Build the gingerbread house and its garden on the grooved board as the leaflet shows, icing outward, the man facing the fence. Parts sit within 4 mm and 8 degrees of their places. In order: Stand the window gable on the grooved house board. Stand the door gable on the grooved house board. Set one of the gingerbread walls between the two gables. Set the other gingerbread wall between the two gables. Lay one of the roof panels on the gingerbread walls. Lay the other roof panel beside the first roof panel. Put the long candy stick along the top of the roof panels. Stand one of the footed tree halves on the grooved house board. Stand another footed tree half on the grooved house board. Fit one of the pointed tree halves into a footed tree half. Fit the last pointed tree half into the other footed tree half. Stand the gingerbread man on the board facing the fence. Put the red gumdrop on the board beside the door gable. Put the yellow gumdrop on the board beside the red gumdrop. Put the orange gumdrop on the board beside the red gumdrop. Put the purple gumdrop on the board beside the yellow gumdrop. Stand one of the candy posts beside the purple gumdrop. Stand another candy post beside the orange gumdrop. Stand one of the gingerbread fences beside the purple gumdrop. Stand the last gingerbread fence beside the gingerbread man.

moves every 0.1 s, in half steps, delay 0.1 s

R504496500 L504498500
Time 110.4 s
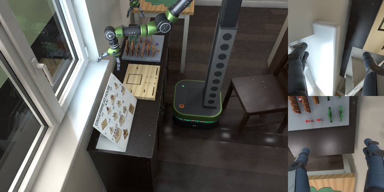C550 R464795734500600500401500515126t500425646i512574647m488574647e526709719 L423782562453588490588545483126t500575645i512426647m488426647e520720584

Rt500498499i500503499m500503499
Rt500490495i500510495m500510495
Rt500480488i500520489m500520489 L502498501
R505498499t500476484i500524485m500524485
Rt500482486i500519486m500519486
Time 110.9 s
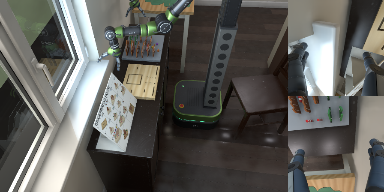C550 R464795734500600500401500515126t500411638i512588640m488588640e526708719 L423782562453588490588545483126t500575645i512426647m488426647e520720584

hold
Rt500496496
hold
Rt500500501i500499501m500499501
R502500501500500507500t500510507i500490506m500490506 L512500491
R494504503504500516500t500513509i500487509m500487509 L523506476502500501500
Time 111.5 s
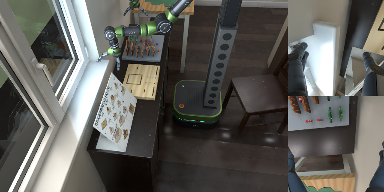C550 R464795734500600500401500515126t500397627i512601629m488601629e526708719 L423782562453588490588545483126t500575645i512426647m488426647e520720584

R491506504507498532500i500488508m500488508 L544512456505500503500
R491502504510498543500t500508505i500490507m500490507 L564518438507500504500
R500488500511496553500t500512508i500488507m500488507 L587522421508500507500
R511470497513496558500t500512508i500486508m500486508 L607522412508500507500
R523458497514496556500t500512507i500487506m500487506 L624520410509502508500
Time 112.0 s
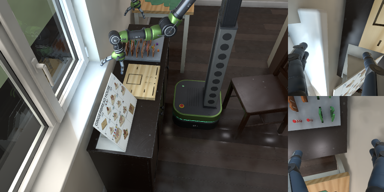C550 R461795735475597505404475513126t500416641i512582642m488582642e546727715 L434785551451587494587548485126t500575645i512426647m488426647e532728580

R528452495511498548500t500513503i500488503m500488503 L635518414508502509500
R525460496508500535500t500513501i500490501m500490501 L644512426508502509500
R515474497t500513500i500488500m500488500 L648506436506500510500
R507488500502500508500t500512500i500488500m500488500 L652498449506502510500
Rt500512500i500488500m500488500 L655492460503502511500
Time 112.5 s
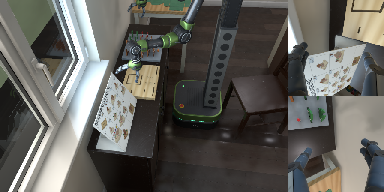C550 R465787734450586510414450510112t500435645i512564647m488564647e561736712 L459788536446584499583554487126t500575645i512426647m488426647e552737579

Rt500512500i500488500m500488500 L658484474503502511500
R502500501t500512500i500488500m500488500 L660476486501502510500
Rt500512500i500488500m500488500 L661468498501502510500
Rt500512500i500488500m500488500 L658460511498502511500
Rt500512500i500488500m500488500 L653454524498502511500
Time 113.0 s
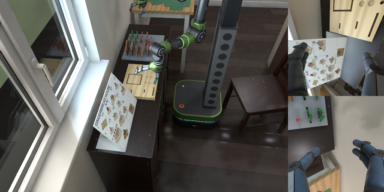C550 R465787734450586510415449509075t500453645i512546647m488546647e562736712 L491785531439580502579560486126t500575645i512426647m488426647e576743589

Rt500512500i500488500m500488500 L647446534496504511500
Rt500512500i500488500m500488500 L636440544494504510500
Rt500512500i500488500m500488500 L624438549495504509500
Rt500512500i500488500m500488500 L602442547494502506500
Rt500511500i500488500m500488500 L580450542495502504500
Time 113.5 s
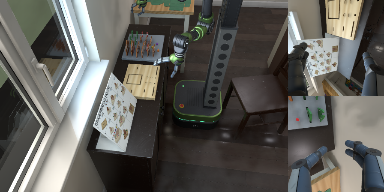C550 R465787734450586510415449509035t500474646i512526647m488526647e562736712 L523772539433574501573566483126t500575645i512426647m488426647e594741614

Rt500506498i500495499m500495499 L553466528496502502500
Rt500503500i500497500m500497500 L528482516
Rt500505499i500496499m500496499 L511492504
Rt500511496i500491497m500491497 L504498500
Rt500502500i500498500m500498500
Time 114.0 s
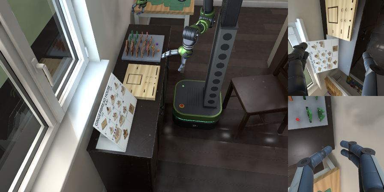C550 R465787734450586510415449509015t500484645i512516646m488516646e562736712 L531767544432573500572567481126t500575645i512426647m488426647e596739620

Rt500504499i500496499m500496499
Rt500494503i500503502m500503502
hold
R504498500
R504496500 L504500500
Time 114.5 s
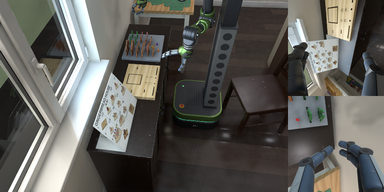C550 R465787734450586510415449509015t500483646i512515647m488515647e562736712 L531767544432573500572567481126t500575645i512426647m488426647e596739620

hold
hold
L503498499
hold
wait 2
B500505500
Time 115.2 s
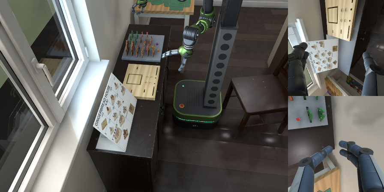C550 R465787734450586510415449509015t500483646i512515647m488515647e562736712 L531767544432573500572567481126t500575645i512426647m488426647e596739621

B500513501
B500522501
L502504489502500501500 B499530502
B499538502
B499546503
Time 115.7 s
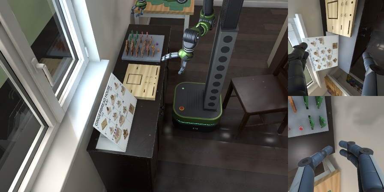C550 R463787724450586510415449509015t500483646i512516647m488516647e561736703 L531767535432573500572567481126t500575645i512426647m488426647e594739612

B499552503
B499557503
B499561503
B499564503
B498567504
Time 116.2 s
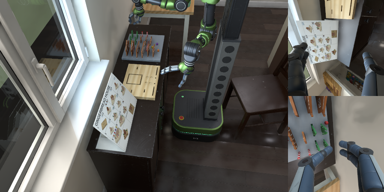C550 R458787689449586509414449508015t500483646i512516647m488516647e556736668 L528767501432573499572567482126t500575645i512426647m488426647e590739578

R502498497 B498568504
B499568504
B499567503
B499565503
B499561503
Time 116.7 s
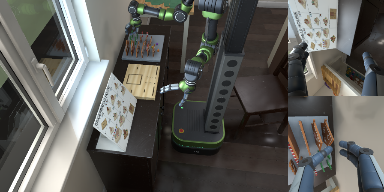C550 R453787651449586509414449507015t500483646i512516647m488516647e551736632 L525767464432573498572567483126t500575645i512426647m488426647e587739542

B499556504
B499550503
B499544502
B499537502
B499529502
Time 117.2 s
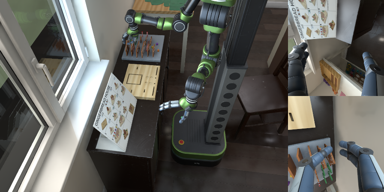C550 R450787626449586508414449506015t500483646i512516647m488516647e549736610 L524767439432573498572567484126t500575645i512426647m488426647e585739520

B499520501
B500512501
hold
hold
hold
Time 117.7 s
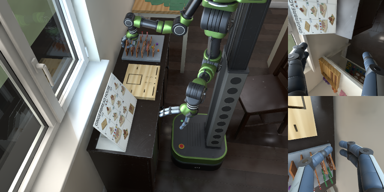C550 R449787618449586508414449505015t500483646i512516647m488516647e547736600 L524767431432573498572567484126t500575645i512426647m488426647e585739511

L502498501
hold
hold
R502498501501512503500
R501500510501524503500
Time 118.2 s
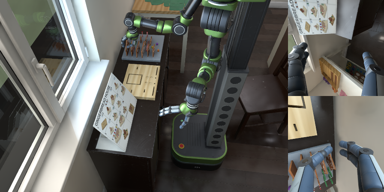C550 R449787619449586508414449506015t500483646i512516647m488516647e548736600 L524767432432573497572567484126t500575645i512426647m488426647e584739511

R501502519497542501500
R499504525497558498500
R498504531494570494500
R497504533493578492500 L503500499
R497504533490582490500
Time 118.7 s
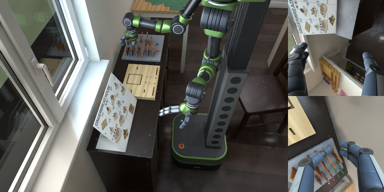C550 R449788624458587526423451541015t500483646i512516647m488516647e544735601 L524767432432573497572567484126t500575645i512426647m488426647e584739511

R496504535489584487500
R497504537488586489500
R497504537488586489500
R499504538488586493500
R498502540487586495500
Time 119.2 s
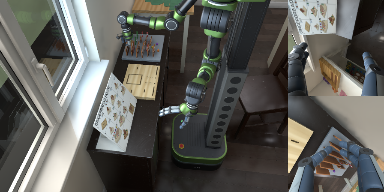C550 R448789632485592536458461582015t500483646i512516647m488516647e533728606 L524767432432573497572567484126t500575645i512426647m488426647e584739511

R499502538488586497500
R498502540487586499500
R497504537487586502500
R498504540488586505500
R498504540490584506500
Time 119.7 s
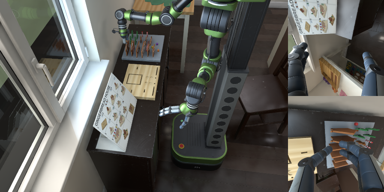C550 R447790640507595530513469594015t500483646i512516647m488516647e528723613 L524767432432573497572567484126t500575645i512426647m488426647e584739511

R499504541490584506500
R499504541491584508500
R500504539491586508500
R500504539492586509500
R500504539494586510500
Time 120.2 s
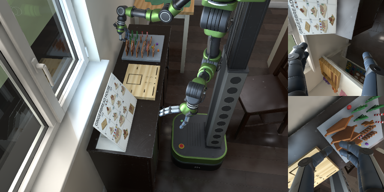C550 R447792647517597517562476575015t500483646i512516647m488516647e528722617 L524767432432573497572567484126t500575645i512426647m488426647e584739511

R500504539495586513500
R500506539495584513500
R500504539497584512500
R500504539499584513500
R501504535500578512500
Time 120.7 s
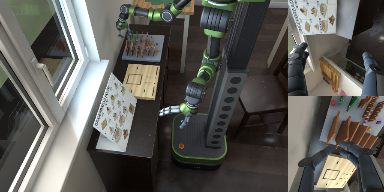C550 R446793656515599502597485520015t500483646i512516647m488516647e532724620 L524767432432573497572567484126t500575645i512426647m488426647e584739511

R502508529501568510500
R500514521502550508500
R502520513503532506500
R501518505502516504500
hold
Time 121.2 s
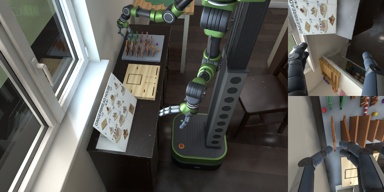C550 R446796661509600499599491486015t500483646i512516647m488516647e534725620 L524767432432573497572567484126t500575645i512426647m488426647e584739511

hold
hold
hold
R504516500
R503534502
R503552502
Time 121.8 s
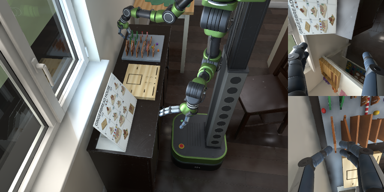C550 R446799661509600499598491485015t500483646i512516647m488516647e534725620 L524767432432573497572567484126t500575645i512426647m488426647e584739511

R502558501
R503550499502500501500
R503538499
hold
hold
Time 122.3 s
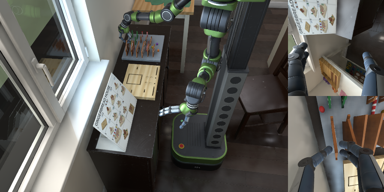C550 R446809661509600499598491485015t500483646i512516647m488516647e531723621 L524767432432573497572567484126t500575645i512426647m488426647e584739511

hold
Rt500505500i500496500m500496500
Ri500495500m500495500
R501500498t500506500i500495500m500495500
Rt500506500i500494500m500494500
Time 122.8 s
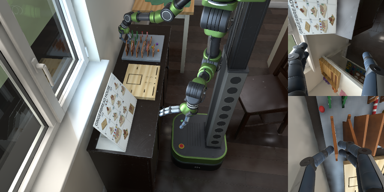C550 R446809661509600500598491485008t500487646i512512647m488512647e531723621 L524767432432573497572567484126t500575645i512426647m488426647e584739511

Rt500506500i500494500m500494500
R503498499t500503499i500498499m500497499
Rt500509495i500494496m500494496
Rt500515492i500489494m500489494
Rt500516491i500487494m500488494
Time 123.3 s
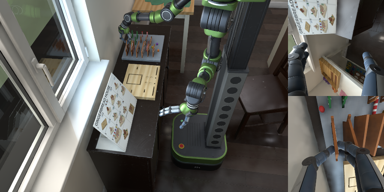C550 R446809661509600499598491485002t500491645i512510646m488510646e531723621 L524767432432573497572567484126t500575645i512426647m488426647e584739511

Rm500487495
Rt500514493
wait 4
R501496498
hold
hold
R502476497
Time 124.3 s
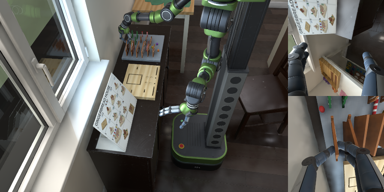C550 R446809661509600499598491485001t500491645i512509646m488509647e531723621 L524767432432573497572567484126t500575645i512426647m488426647e584739511

R501458494500496500500
R501450478500480500500
R503456458498458499500
R507470437498436499500
R505482424498422499500
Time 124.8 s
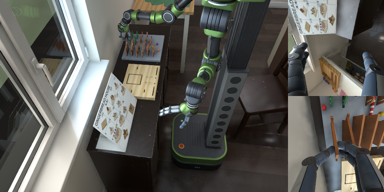C550 R446802657509600501600491499001t500491645i512509646m488509647e534726618 L524767432432573497572567484126t500575645i512426647m488426647e584739511

R504490417498414499500
R503492414497410501500
R505492415496410500500
R505492415496410500500
R505492415497410498500
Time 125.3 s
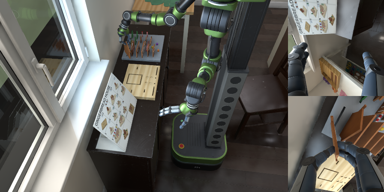C550 R447800641508600505582491556001t500491645i512509646m488509647e536728614 L524767432432573497572567484126t500575645i512426647m488426647e584739511

R505492415498410499500
R503492414498410499500
R503492414497412498500
R505492415498412496500
R505492415498412496500
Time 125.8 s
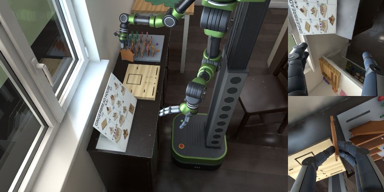C550 R448799624504600508532491594001t500491645i512509646m488509647e532727610 L524767432432573497572567484126t500575645i512426647m488426647e584739511

R505494415499410497500
R505492415499410497500
R505492415499410497500
R508492414500412500500
R506492413505414507500
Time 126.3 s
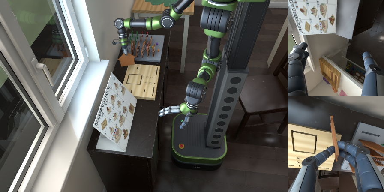C550 R449798606500600510469491595001t500491645i512509646m488509647e527724603 L524767432432573497572567484126t500575645i512426647m488426647e584739511

R509494413508416518500t500513494m500487494
R511494414512420528500
R512494415511420532500
R510492418512420530500
R508494422513418521500
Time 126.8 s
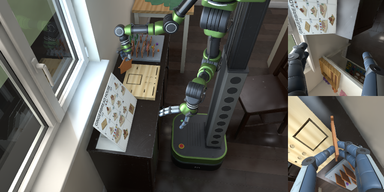C550 R450797589478597511424476561001t500491645i512509646m488509646e536731593 L524767432432573497572567484126t500575645i512426647m488426647e584739511

R506498434511424502500
R501506447510434483500
R497516466507454467500
R498522480506472462500
R501520491503486467500
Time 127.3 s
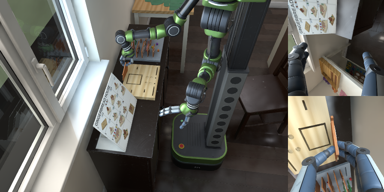C550 R450798577476597506405476520001t500491645i512509646m488509646e532728588 L524767432432573497572567484126t500575645i512426647m488426647e584739511

R502514497501494478500
R504506500500498488500
hold
R503498502
hold
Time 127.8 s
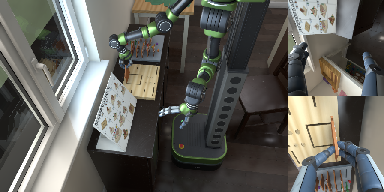C550 R450801576492599507401491514001t500491645i512509646m488509646e520718586 L524767432432573497572567484126t500575645i512426647m488426647e584739511

hold
hold
hold
hold
R505498503
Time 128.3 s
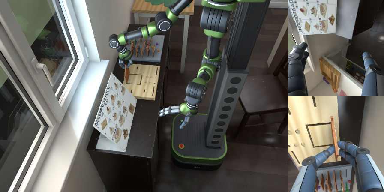C550 R450801576492599507401491514001t500491645i512509646m488509646e519718586 L524767432432573497572567484126t500575645i512426647m488426647e584739511

hold
hold
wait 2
R502500501502500504500
R502502501503498506500
R504504500503498506500
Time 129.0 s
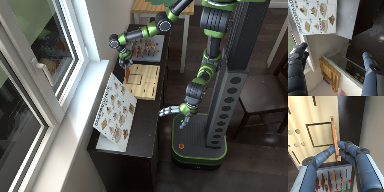C550 R450801577491599507401490514001t500491645i512509646m488509646e521719586 L524767432432573497572567484126t500575645i512426647m488426647e584739511

R503504499
R502506501
R502508501
R502508501
R501506498
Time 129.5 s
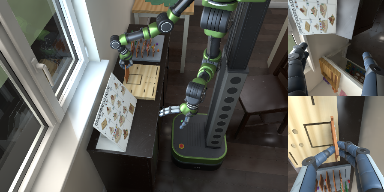C550 R450803577489599508402488513001t500491645i512509646m488509646e521719586 L524767432432573497572567484126t500575645i512426647m488426647e584739511

R503504495
R502500492
R502500497497500501500
R502502501495500501500
R502506508492500502500
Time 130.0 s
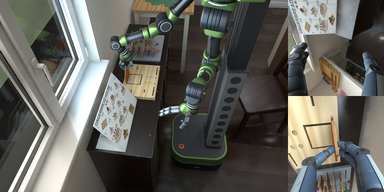C550 R450804576489599507402488513001t500491645i512509646m488509646e521719585 L524767432432573497572567484126t500575645i512426647m488426647e584739511

R504508509492500502500
R504506509492500502500
hold
hold
hold
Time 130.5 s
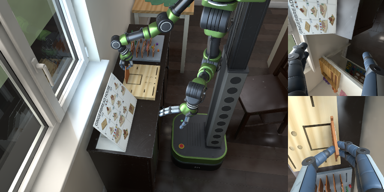C550 R450805577488599502402488514001t500491645i512509646m488509646e521720587 L524767432432573497572567484126t500575645i512426647m488426647e584739511

R503504502
R503510502i500487494m500486493
R502512504
R502512504t500510496i500490496m500490495
Rt500503499i500497499m500497499
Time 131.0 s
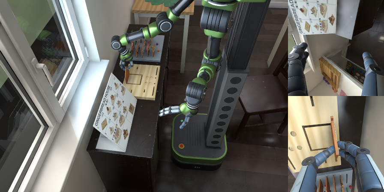C550 R451807577488599502402488514001t500491645i512509646m488509646e521719587 L524767432432573497572567484126t500575645i512426647m488426647e584739511

Rt500499500i500501500m500501500
Rt500498500i500502500m500502500
Rt500497500i500503500m500503500
Rt500496500i500504500m500504500
Rt500495500i500504500m500504500
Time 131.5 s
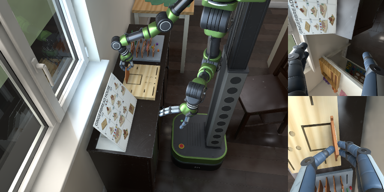C550 R451808578488599502402488514007t500487645i512512646m488512646e520719587 L524767432432573497572567484126t500575645i512426647m488426647e584739511

hold
Rm500502500
hold
hold
hold
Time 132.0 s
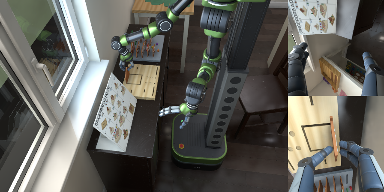C550 R450808578488599502402488514015t500483645i512516647m488516647e520719587 L524767432432573497572567484126t500575645i512426647m488426647e584739511

R503486502500502512500
R504470500500504523500
R509456501498504536500
R511448504498506540500
R522446517496518539500
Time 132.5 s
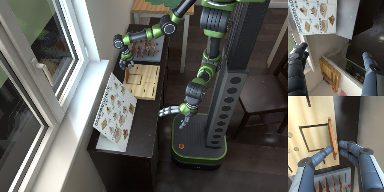C550 R450804577478598502404478515015t500483645i512516647m488516647e530726588 L524767432432573497572567484126t500575645i512426647m488426647e584739511

R533450535494532531500
R551462564491552520500
R568476590488570509500
R580486606486580501500
R587490613485586498500
